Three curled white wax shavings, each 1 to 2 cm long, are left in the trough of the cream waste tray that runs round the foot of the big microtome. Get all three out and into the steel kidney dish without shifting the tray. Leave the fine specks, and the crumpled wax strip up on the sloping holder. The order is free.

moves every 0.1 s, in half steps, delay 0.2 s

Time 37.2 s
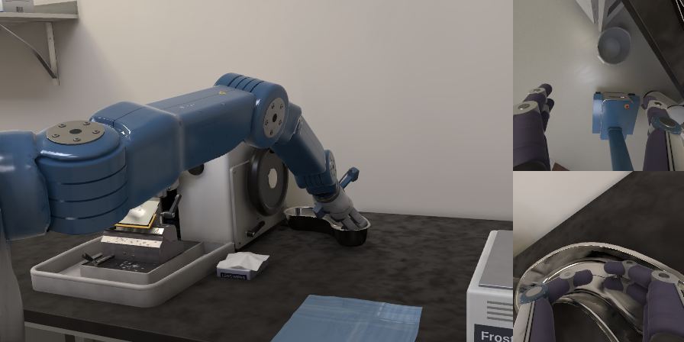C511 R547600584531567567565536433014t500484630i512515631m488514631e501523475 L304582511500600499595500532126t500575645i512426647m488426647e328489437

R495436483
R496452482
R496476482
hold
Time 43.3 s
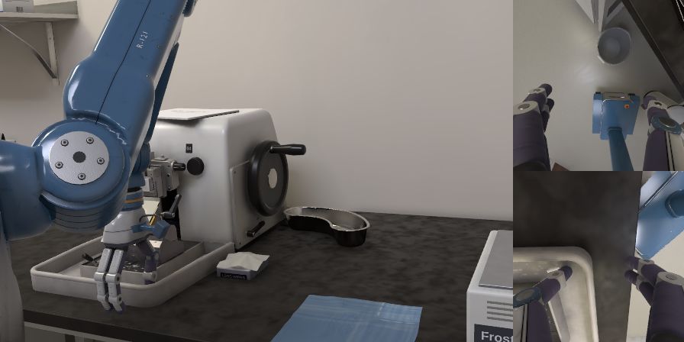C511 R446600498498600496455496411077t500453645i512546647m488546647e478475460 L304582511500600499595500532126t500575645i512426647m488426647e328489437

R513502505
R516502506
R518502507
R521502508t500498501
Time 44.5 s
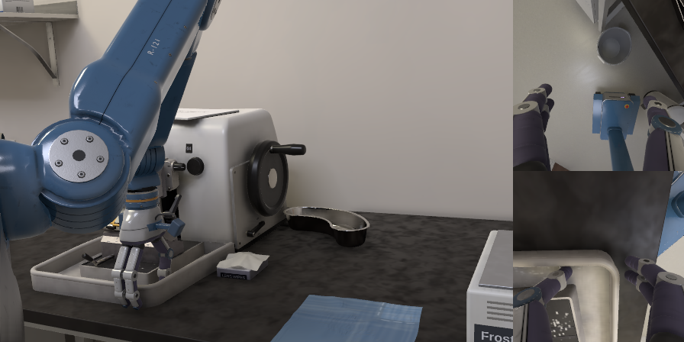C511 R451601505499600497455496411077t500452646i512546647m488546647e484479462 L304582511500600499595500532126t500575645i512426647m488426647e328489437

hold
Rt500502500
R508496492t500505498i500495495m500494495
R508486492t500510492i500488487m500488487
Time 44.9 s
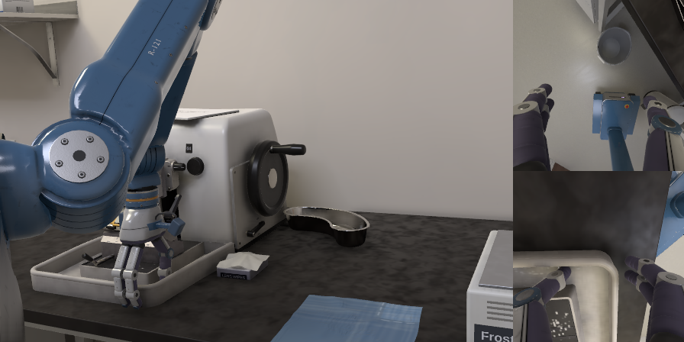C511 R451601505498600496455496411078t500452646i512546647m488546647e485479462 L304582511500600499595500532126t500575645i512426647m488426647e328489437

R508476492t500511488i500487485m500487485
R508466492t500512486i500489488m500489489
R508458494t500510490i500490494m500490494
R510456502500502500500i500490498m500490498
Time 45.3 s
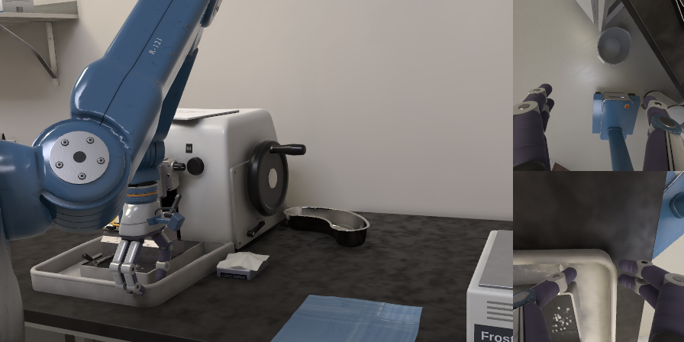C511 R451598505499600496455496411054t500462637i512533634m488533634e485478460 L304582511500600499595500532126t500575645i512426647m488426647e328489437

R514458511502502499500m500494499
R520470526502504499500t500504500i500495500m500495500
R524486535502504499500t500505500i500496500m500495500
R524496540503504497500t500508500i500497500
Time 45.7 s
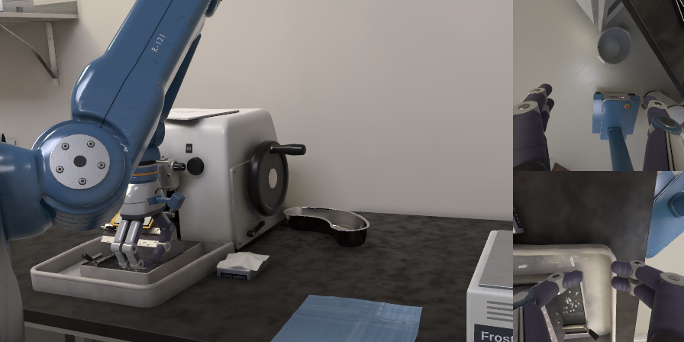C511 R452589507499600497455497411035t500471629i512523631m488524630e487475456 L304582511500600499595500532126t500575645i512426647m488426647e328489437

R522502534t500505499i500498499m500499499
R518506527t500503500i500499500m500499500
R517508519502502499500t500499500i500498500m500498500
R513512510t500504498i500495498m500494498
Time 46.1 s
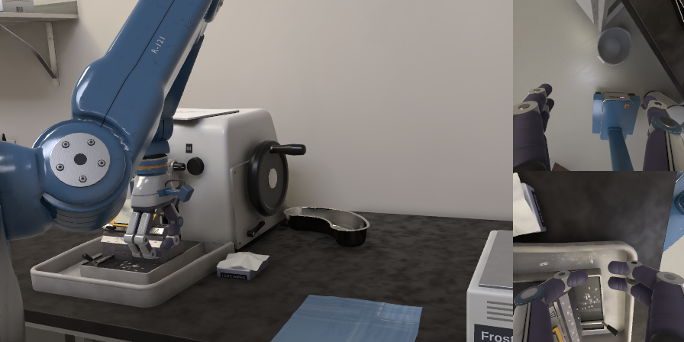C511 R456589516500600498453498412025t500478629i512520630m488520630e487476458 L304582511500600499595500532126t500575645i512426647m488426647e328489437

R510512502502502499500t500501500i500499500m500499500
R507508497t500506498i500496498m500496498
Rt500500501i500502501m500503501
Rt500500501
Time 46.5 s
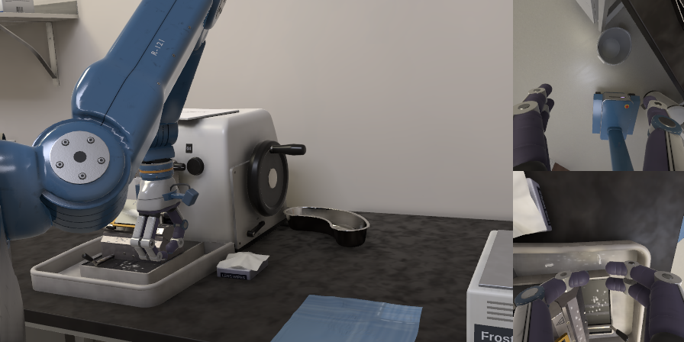C511 R457592519500600499452499412020t500480628i512517629m488517629e486479461 L304582511500600499595500532126t500575645i512426647m488426647e328489437

Rt500498502
hold
hold
R505514491
R504532489502500499500
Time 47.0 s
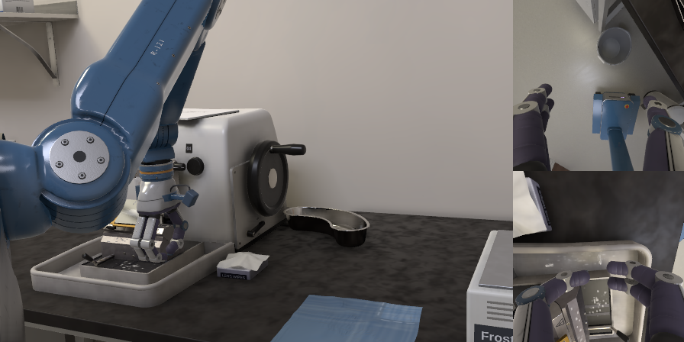C511 R457592519500600499452500412022t500480629i512518630m488519630e486479461 L304582511500600499595500532126t500575645i512426647m488426647e328489437

R505542491
R506542493
R506538493500502500500
R508534492
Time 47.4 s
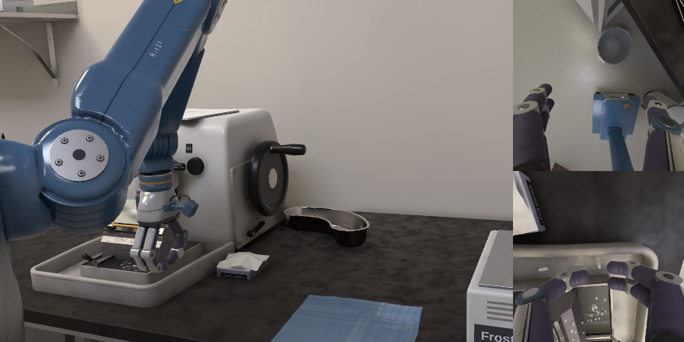C511 R457597519500600500452500412022t500480630i512519630m488519630e485481463 L304582511500600499595500532126t500575645i512426647m488426647e328489437

R506526493
R508520492
R506510493
Rm500500501
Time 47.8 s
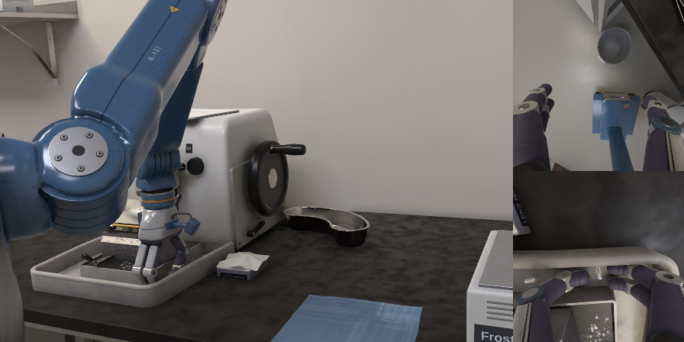C511 R457605519500600500452500412022t500480630i512519630m488519630e483484467 L304582511500600499595500532126t500575645i512426647m488426647e328489437

Ri500501501
hold
Rt500505501i500496501m500496501
hold
Rm500496501
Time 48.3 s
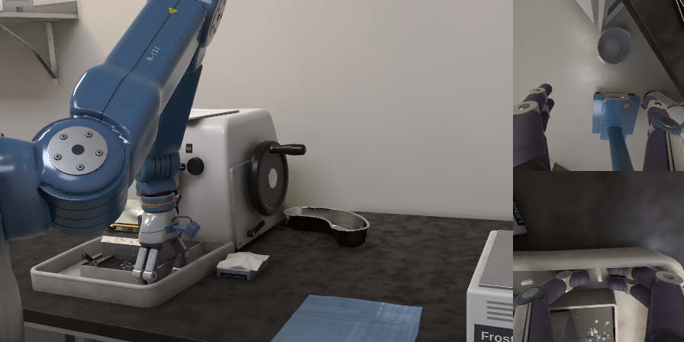C511 R457606519500600501452501412022t500480629i512518630m488519630e483485468 L304582511500600500595500532126t500575645i512426647m488426647e328489437

Rt500503501i500496501m500496501
Ri500496501m500496501
Rt500502501i500496501m500496501
Rt500503501i500496501m500496501
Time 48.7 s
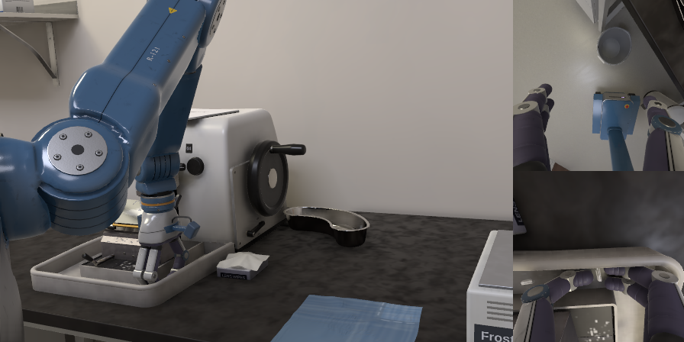C511 R457606519500600501452501412012t500485629i512514630m488515630e483485468 L304582511500600500595500532126t500575645i512426647m488426647e328489437

Rt500503500i500496500m500496500
Rt500503500i500496500m500496500
Rt500503501i500496501m500496501
Rt500503501i500496501m500496501
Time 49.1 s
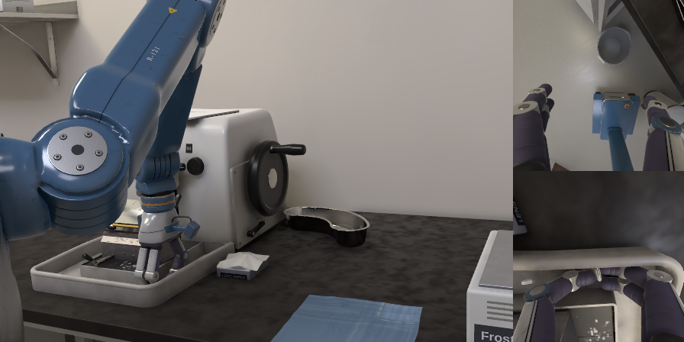C511 R457606519500600501452501412004t500488629i512509630m488510630e483485468 L304582511500600500595500532126t500575645i512426647m488426647e328489437

Rt500499500i500501500m500501500
Rt500501498i500499499m500500499
Rt500502498m500500499
Ri500498500m500499500
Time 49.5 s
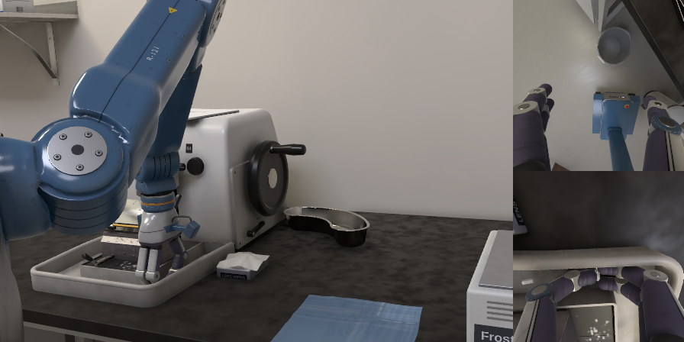C511 R457605519500600501452501412000t500489630i512507630m488507631e483485468 L304582511500600500595500532126t500575645i512426647m488426647e328489437

hold
R508502492
R508496492
R508484492
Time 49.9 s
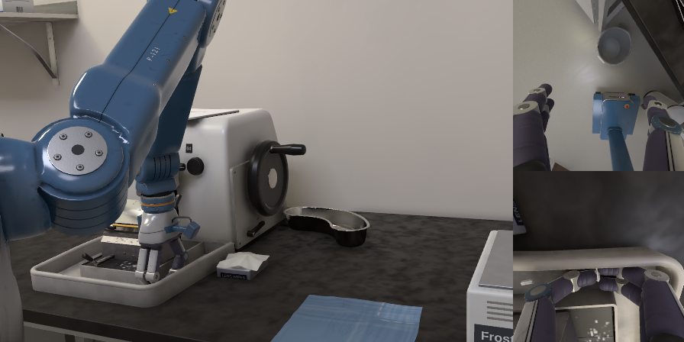C511 R457606519500600501452501412001t500489628i512507629m488507629e483485468 L304582511500600500595500532126t500575645i512426647m488426647e328489437

R508468492
R506450493m500498499
R505436491t500503498
R505434491
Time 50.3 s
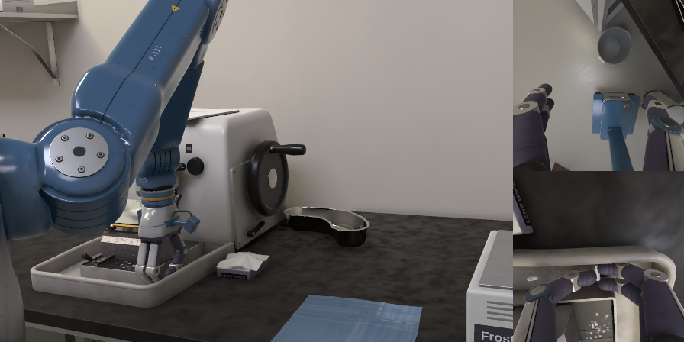C511 R457602519500600500452500412001t500489629i512507630m488507630e484483466 L304582512500600499595500532126t500575645i512426647m488426647e328489437

R506456493t500503499
hold
R507496495
hold
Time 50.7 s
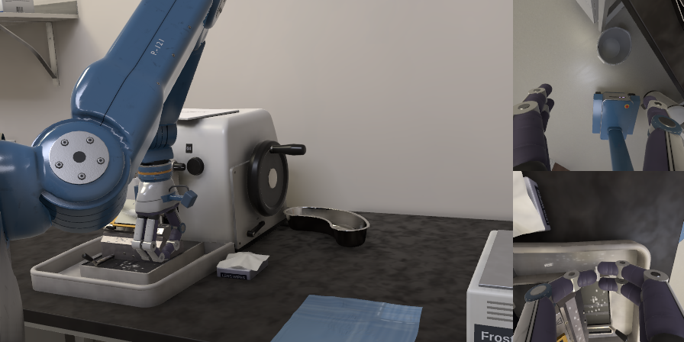C511 R456592519500600501452500412000t500489629i512507630m488507630e486478460 L304582511500600499595500532126t500575645i512426647m488426647e328489437

R511498495
R528498503502496499500
R547496512505494498500
R569496522507490495500
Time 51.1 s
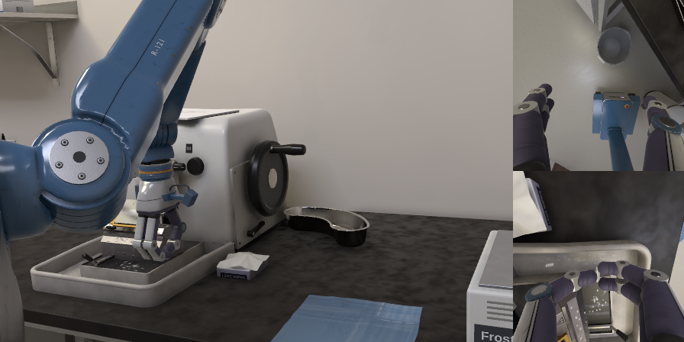C511 R457592519500600500452500412000t500490629i512507630m488507630e487478460 L304582511500600499595500532126t500575645i512426647m488426647e328489437

R582496527510486493500
R595494532513480490500t500503498i500497498
R600494534515478489500
R604494533516476486500
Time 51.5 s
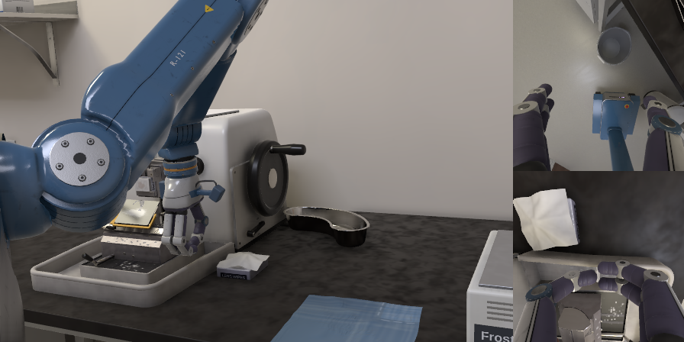C511 R470591526502600507460507409000t500490629i512507630m488507630e497484458 L304582511500600499595500532126t500575645i512426647m488426647e328489437

R608492531517474484500
R607492529517472484500
R604492526518472481500
R603492525517472479500
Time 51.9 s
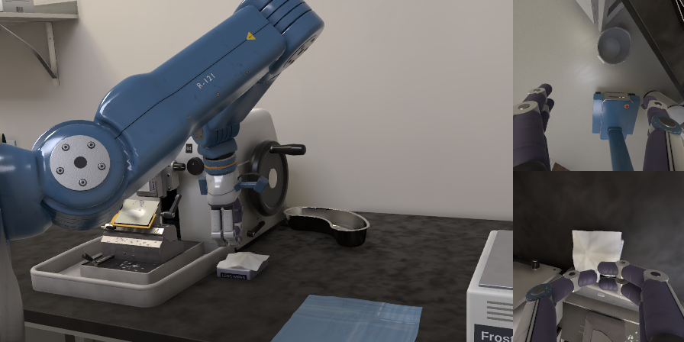C511 R490591535509598519478520405000t500490629i512507630m488507630e512495453 L304582511500600499595500532126t500575645i512426647m488426647e328489437

R602490523517472479500
R601488521516474477500
R599488522516474477500
R597486527515474476500
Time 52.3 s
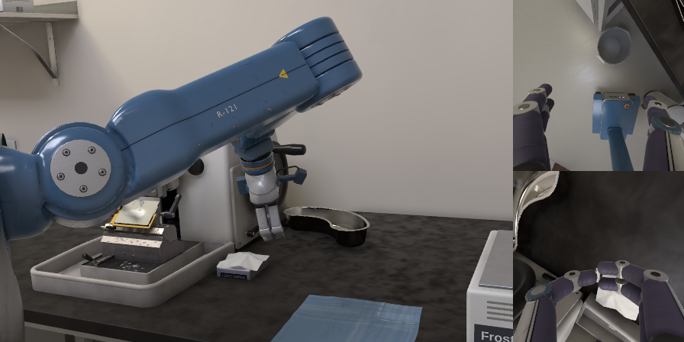C511 R510590543515593533501533406000t500490629i512507630m488507630e523508447 L304582511500600499595500532126t500575645i512426647m488426647e328489437

R594486535517474475500
R586482547516474473500
R576482554515476476500
R566482565515476476500
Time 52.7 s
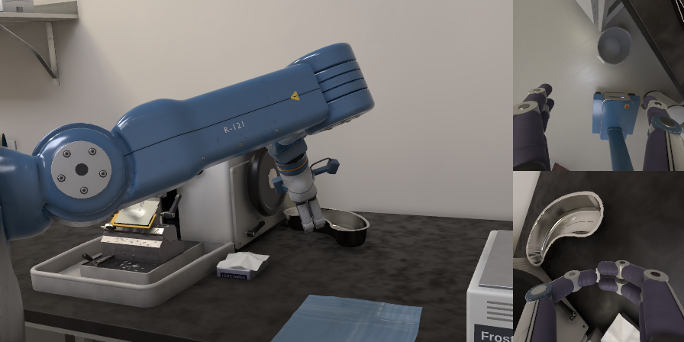C511 R528589553523586546524541412000t500490629i512507630m488507630e527516444 L304582511500600499595500532126t500575645i512426647m488426647e328489437

R557484575514478476500
R545486576512480477500
R533490571511484480500
R522500556509488485500
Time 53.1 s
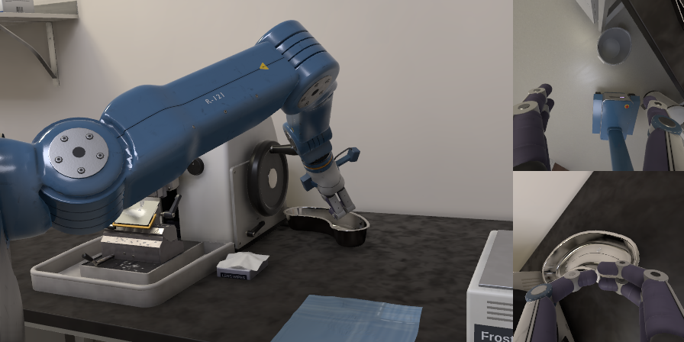C511 R542586569527577557544542421000t500490629i512507630m488507630e517508456 L304582511500600500595500532126t500575645i512426647m488426647e328489437

R511508539508492488500
R499508518
hold
hold
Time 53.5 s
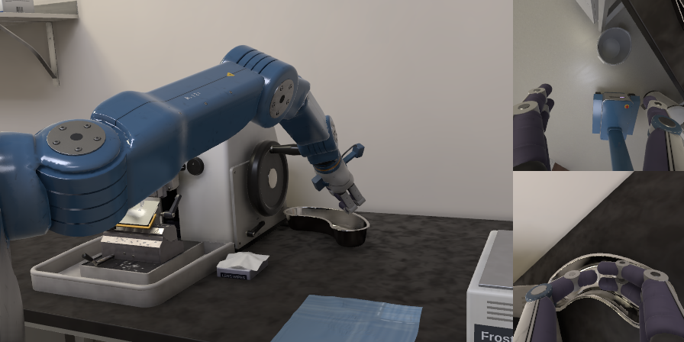C511 R548587582530572563555541427000t500490629i512507630m488507630e505514470 L304582511500600500595500532126t500575645i512426647m488426647e328489437

hold
hold
hold
R496494482
hold
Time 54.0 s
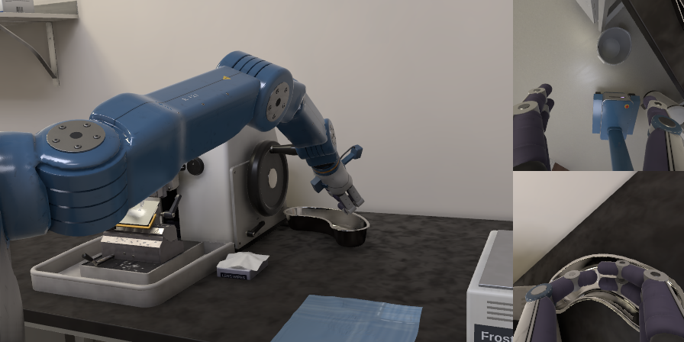C511 R547588583530571563555542427000t500490629i512507630m488507630e503516472 L304582511500600499595500532126t500575645i512426647m488426647e328489437

hold
hold
R496494482
hold
R496502482
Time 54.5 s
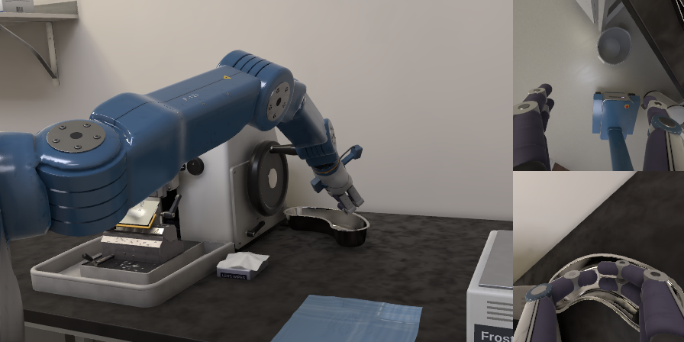C511 R547588583530571563555541427000t500490629i512507630m488507630e503516472 L304582511500600499595500532126t500575645i512426647m488426647e328489437

R499518483
R497532484
R495538485502500499500
R495532485
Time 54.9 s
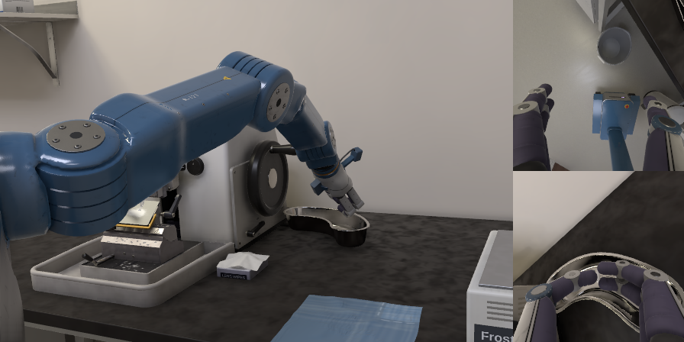C511 R547590583530571563555542427000t500490629i512507630m488507630e503517472 L304582511500600499595500532126t500575645i512426647m488426647e328489437

R495520483
R494508481
R496500482
hold
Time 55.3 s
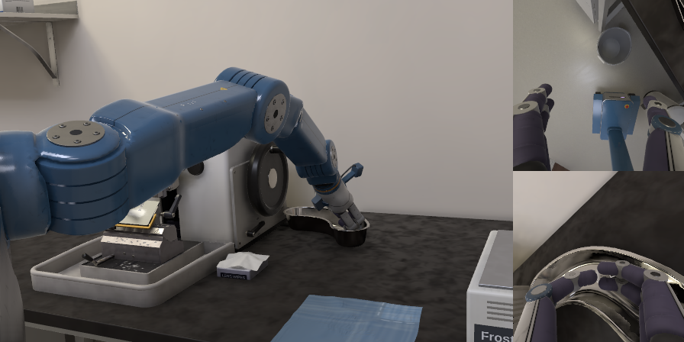C511 R547598583530571564555542428000t500490629i512507630m488507630e501521474 L304582511500600499595500532126t500575645i512426647m488426647e328489437

hold
hold
hold
Rt500502499m500499500
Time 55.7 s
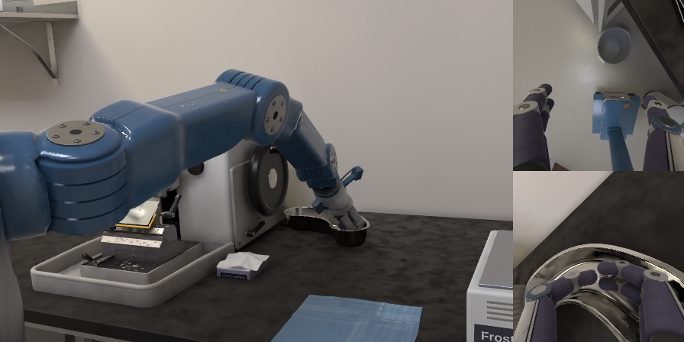C511 R547599583530571564555542428000t500490629i512507630m488507630e501522474 L304582511500600499595500532126t500575645i512426647m488426647e328489437

Rt500501500i500499500
Rt500499500i500501500m500501500
Rt500496500i500504500m500503500
Rt500494501i500506500m500506500
Rt500495500i500507500m500507500
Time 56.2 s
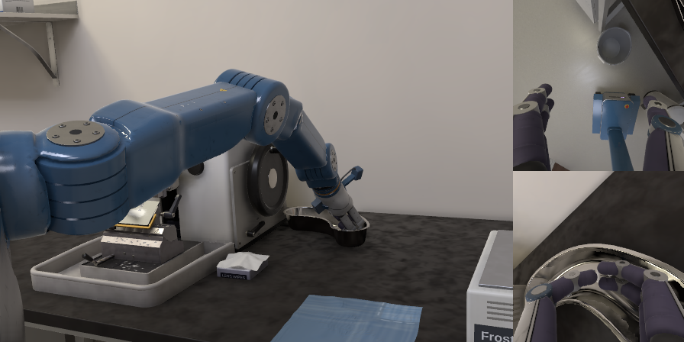C511 R547599583530571564555542428000t500490629i512507630m488507630e501522474 L304582511500600499595500532126t500575645i512426647m488426647e328489437

hold
Rt500499500
R497490484
R498474486
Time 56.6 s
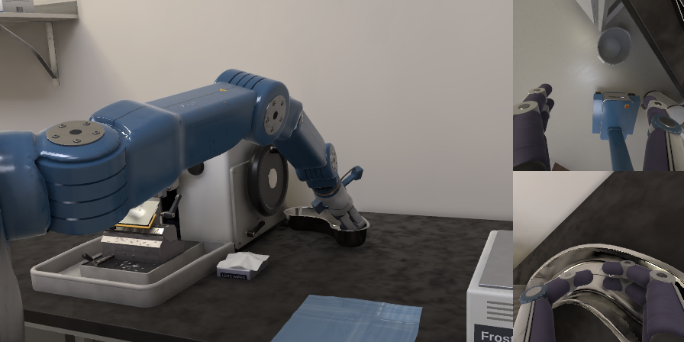C511 R547599583530571564555542428012t500484629i512513630m488514630e501522474 L304582511500600499595500532126t500575645i512426647m488426647e328489437

R498456486
R497440484
R496440482
R498460481
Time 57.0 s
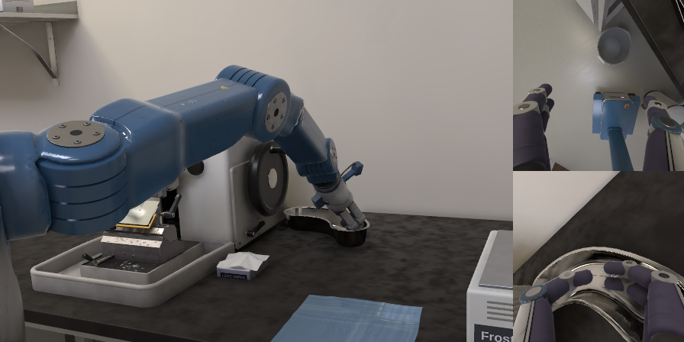C511 R547595583530571564555542428014t500484630i512515630m488515630e502520473 L304582511500600499595500532126t500575645i512426647m488426647e328489437

R499482483
hold
hold
R489492465498506505500
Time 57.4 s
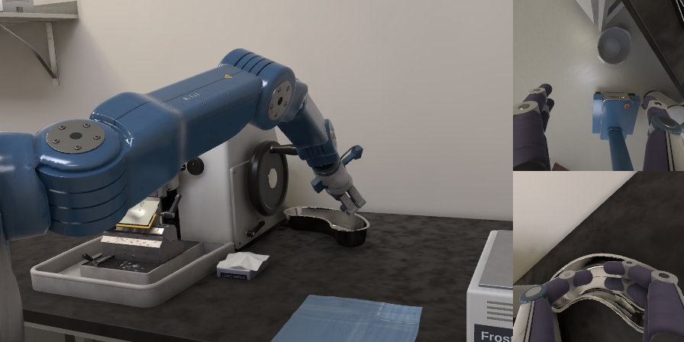C511 R547588583530571564555542428014t500484630i512515630m488515630e504515471 L304582511500600499595500532126t500575645i512426647m488426647e328489437

R478488446499512512500
R473484433501518517500
R469484430501520522500
R466484434500524524500
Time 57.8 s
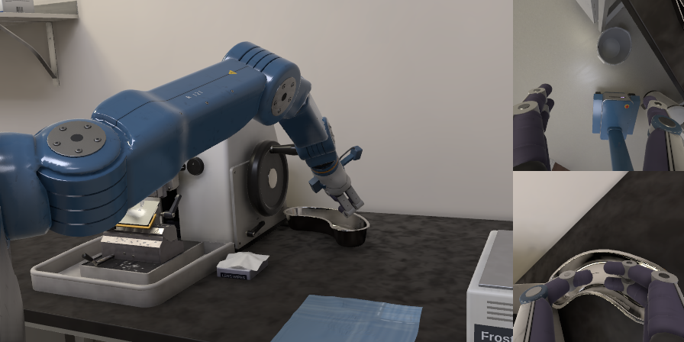C511 R545587580529572562551544426014t500484630i512515630m488515630e506512468 L304582512500600499595500532126t500575645i512426647m488426647e328489437

R464486437501526526500
R463486440501528526500
R464486444501528526500
R467486449499530527500
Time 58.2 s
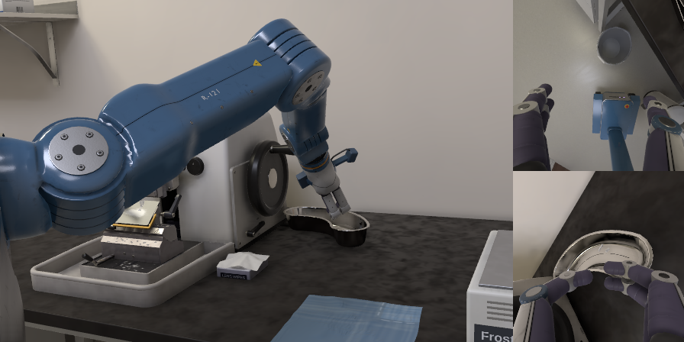C511 R538585570527576559531551420014t500484630i512515630m488515630e516507457 L304582511500600499595500532126t500575645i512426647m488426647e328489437

R468488453499530527500
R467488455499530527500
R468488457498528525500
R469486459498530525500
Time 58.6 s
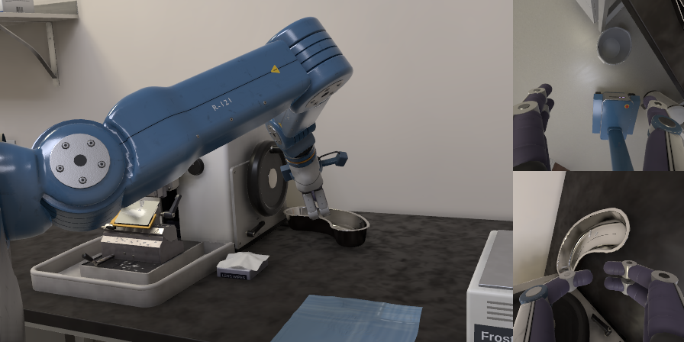C511 R530583562524580555503555417014t500484630i512515630m488515630e521508450 L304582511500600499595500532126t500575645i512426647m488426647e328489437

R470488461498530525500
R469490464498530525500
R470490467499530522500
R468490468499532522500
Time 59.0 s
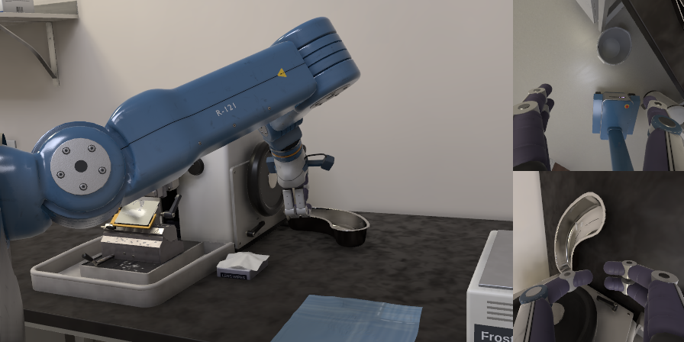C511 R522581558520584550477554419014t500484630i512515630m488515630e523508447 L304582511500600499595500532126t500575645i512426647m488426647e328489437

R468488468497532523500
R469488470497532523500
R470490472496532521500
R470492472498532521500
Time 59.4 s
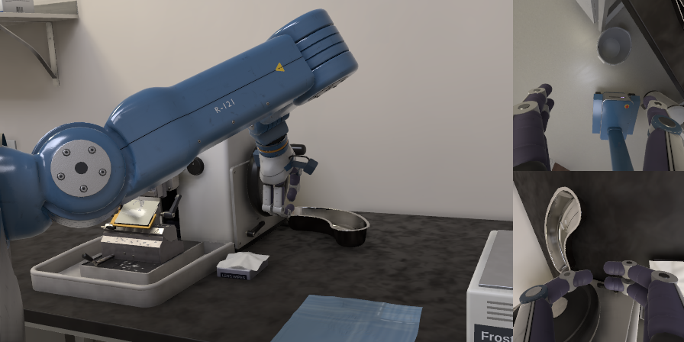C511 R515580554517587545451547427014t500484630i512515630m488515630e522505447 L304582511500600499595500532126t500575645i512426647m488426647e328489437

R469492474498532521500
R469490474496532521500
R469490474495532519500
R467490475495532519500
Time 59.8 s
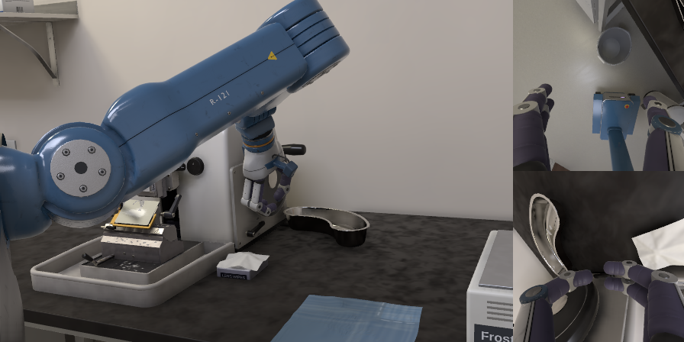C511 R507578552513590541429538440014t500484630i512515630m488515630e519501448 L304582511500600499595500532126t500575645i512426647m488426647e328489437

R466492478497534519500
R466492478497534519500
R466492478495534519500
R464492479495534519500
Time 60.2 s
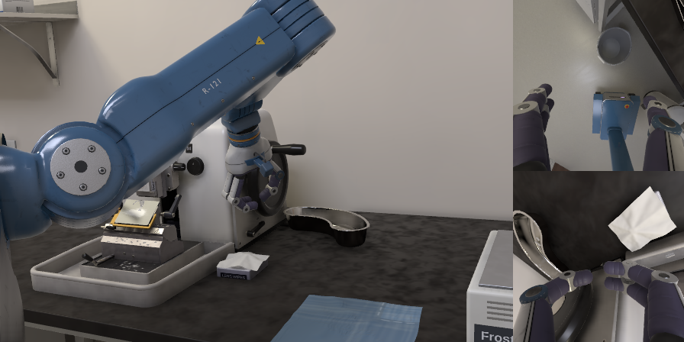C511 R499577550510592537413526459014t500484630i512515630m488515630e515495450 L304582511500600499595500532126t500575645i512426647m488426647e328489437

R461492482497534517500
R459494481497534517500
R457494482495534518500
R457496482494532516500
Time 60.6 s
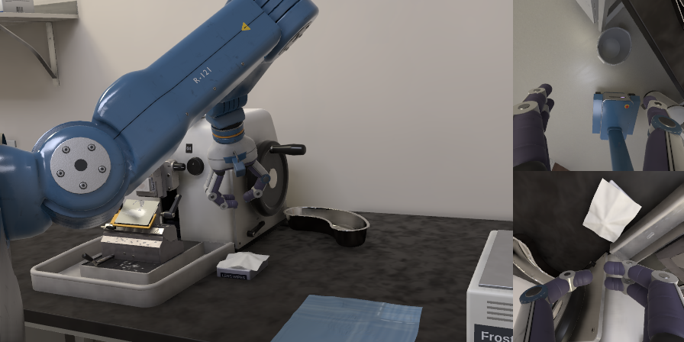C511 R490575548507594533403514481014t500484630i512515630m488515630e510490452 L304582511500600499595500532126t500575645i512426647m488426647e328489437

R460500485495530513500
R466506487496524511500
R475508487497518508500
R488506488498512505500
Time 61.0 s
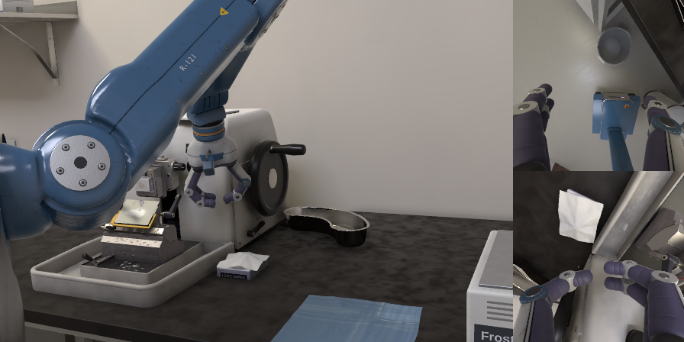C511 R481575546504596529400503503014t500484630i512515630m488515630e502484455 L304582511500600499595500532126t500575645i512426647m488426647e328489437

hold
hold
hold
hold
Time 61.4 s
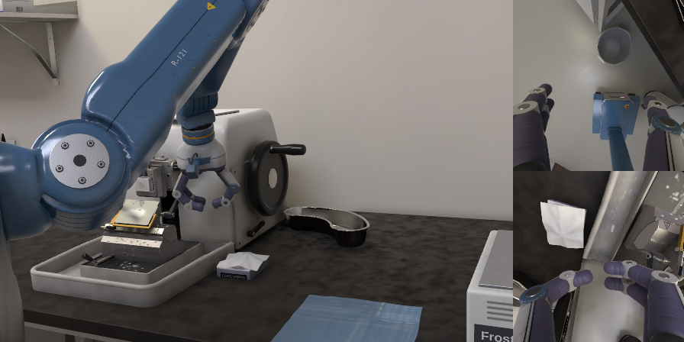C511 R476577546503596527401499512014t500484630i512515630m488515630e498483456 L304582511500600499595500532126t500575645i512426647m488426647e328489437

R508498492500500500500
hold
R508498492
hold
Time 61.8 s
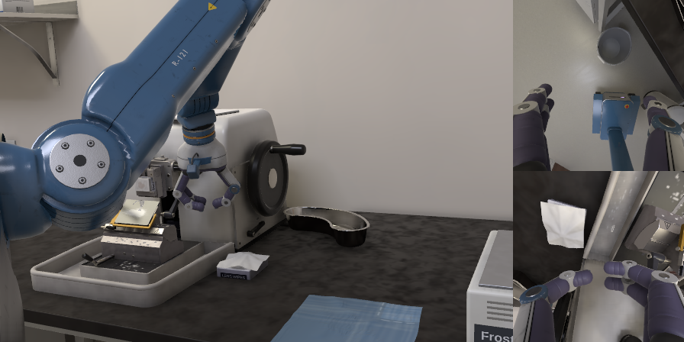C511 R477577546502596527401499512014t500484630i512515630m488515630e499483456 L304582511500600499595500532126t500575645i512426647m488426647e328489437

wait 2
Rt500503502i500500502m500500503
Rt500515507i500500511m500500511
Rt500532509i500495520m500495520
Rt500545502i500494521m500494520
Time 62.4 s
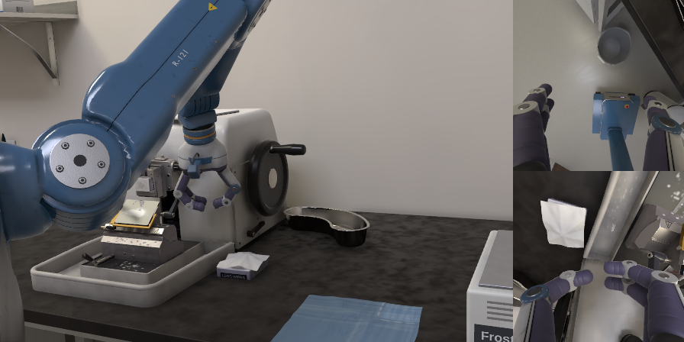C511 R477577546502596528401499512013t500485631i512515631m488515632e499483456 L304582511500600499595500532126t500575645i512426647m488426647e328489437

Rt500544493i500494514m500494513
Rt500530490m500494505
Rt500522487i500492500m500492501
Rt500515490i500492499m500491500
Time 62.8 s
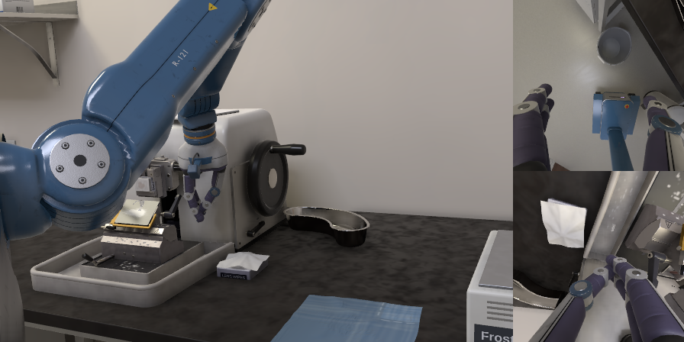C511 R477577546502596528401499512000t500519644i512521656m488521656e499483456 L304582511500600499595500532126t500575645i512426647m488426647e328489437

Rt500512491i500491500m500491500
R505506491m500491499
R505520491t500512490i500491499m500491499
R505534491t500514489i500493500m500490499
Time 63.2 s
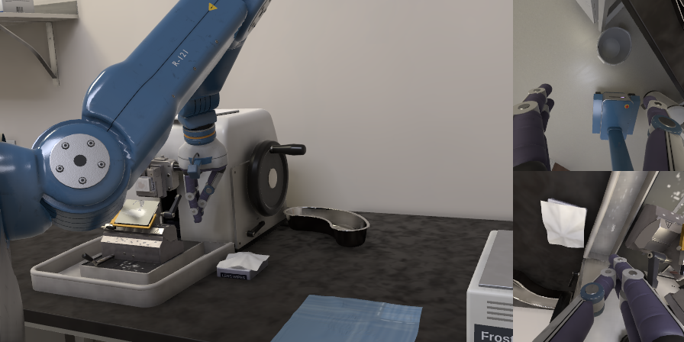C511 R477577546502596528401499512000t500521644i512524658m488524658e499483456 L304582511500600499595500532126t500575645i512426647m488426647e328489437

R505538491t500515488i500495500m500492499
R504538489t500515488i500493499
R504536489t500515487m500490499
R506538489i500487499m500492499
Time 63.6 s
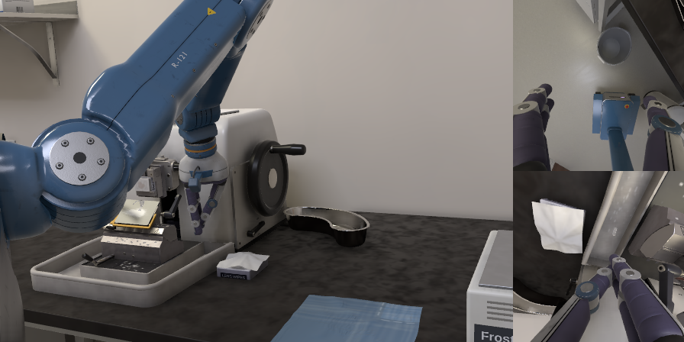C511 R477584546502596527401499512000t500521643i512525658m488524658e498485459 L304582511500600499595500532126t500575645i512426647m488426647e328489437

R507536490
R505534491t500520482m500488499
R505532491t500519483m500489499
R504526489t500517485i500491499m500490499
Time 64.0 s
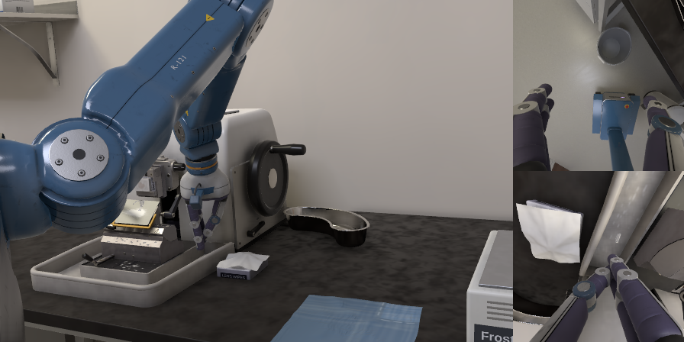C511 R477592546502596527401499512000t500519644i512522658m488522658e497488462 L304582511500600499595500532126t500575645i512426647m488426647e328489437

R506520489t500518484i500491499
R505512487t500519482m500490499
R505504482t500516485m500491499
R503500481
